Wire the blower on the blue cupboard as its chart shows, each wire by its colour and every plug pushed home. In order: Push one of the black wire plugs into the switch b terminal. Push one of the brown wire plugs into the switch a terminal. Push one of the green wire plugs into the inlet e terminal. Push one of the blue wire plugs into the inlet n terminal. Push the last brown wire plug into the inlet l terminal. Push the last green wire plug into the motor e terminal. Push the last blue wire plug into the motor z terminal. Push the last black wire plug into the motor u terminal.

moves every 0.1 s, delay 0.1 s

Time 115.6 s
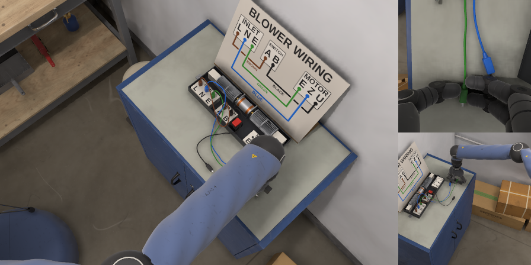C570 R547795307500600500571500570006t500483658i515510659m485514659e472664239

Ri500497499
hold
Rm500496499
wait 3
R498498499t500505498i500496499
R498495499t500508496i500494497m500493497
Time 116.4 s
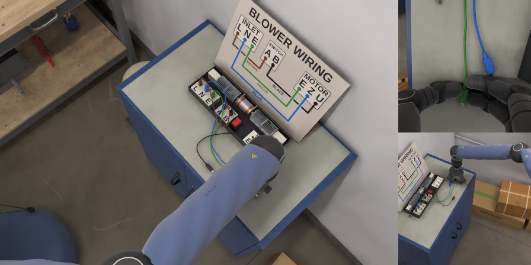C570 R547795307500600500571500570005t500484658i515510659m485514659e472664239

R499489499501500500500t500509496i500493497
R499482500502501501500m500492496
R498474500506504503500t500506497i500495498m500494498
R498468502511506505500
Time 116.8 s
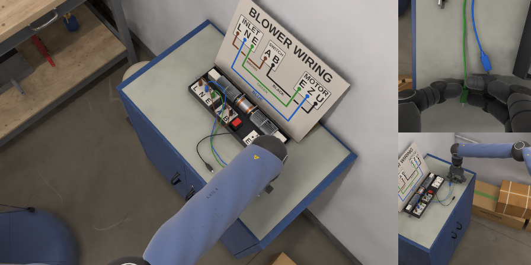C570 R547791307500600502572499569004t500485658i515510659m485514660e472662237

R499467503517509507500t500507496i500494497
R499469508521512508500t500508496i500493497m500493497e499500467
R499474512523514509500t500509495i500493496m500492496
R499477516525515509500i500492496m500491496
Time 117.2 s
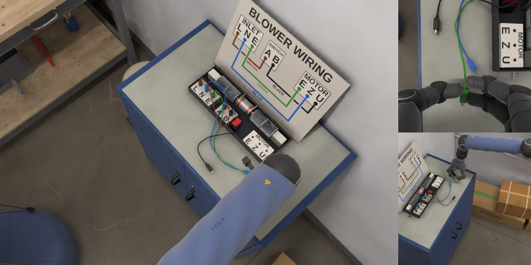C570 R547778311493596526582490557004t500485658i515510660m485514660e472659223

R499481518525517508500
R499483519525519507500
R498484521525519505500
R498484520524519504500e487518459
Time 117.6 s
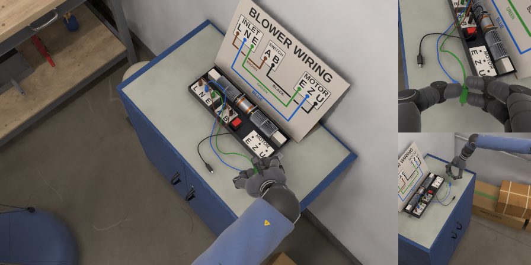C570 R547771319495582558594485531004t500485658i515509660m485513660e468664206

R497487519523519503500e487517464
R497492520522518502500e487520471
R497497520521518500500e488523478
R497501521522518500500
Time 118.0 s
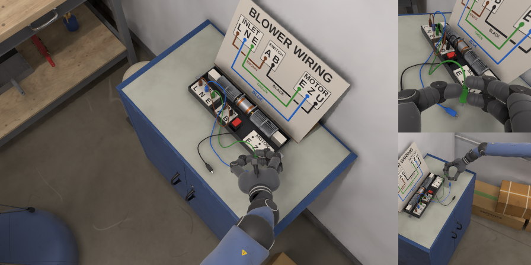C570 R548766328510562578599483501004t500485658i515509660m485513660e463670190

R497503521522518499500
R496505521523518498500
R496505522524519497500
R496506521525518496500
